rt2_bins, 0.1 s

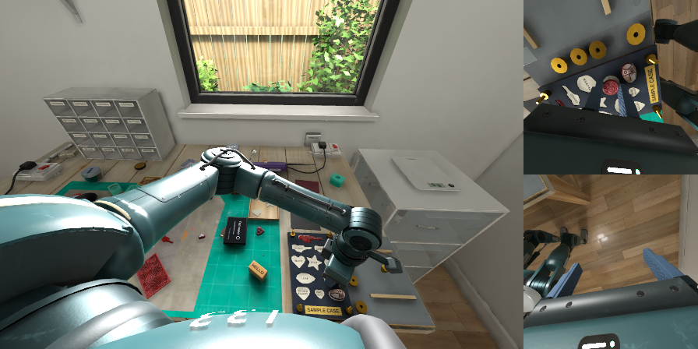R 267 -460 214, -2 0 -100, 31 -95 -1, 110. L 366 -26 42, 0 3 -100, -99 14 1, 27. Base. Head 28 40. Camera 105 39 547, 68 36 -64, 46 -89 0

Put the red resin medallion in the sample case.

0 128 128 128 128 128 128 0 128 128 128 128 128 128 203 128 128 128 128 128
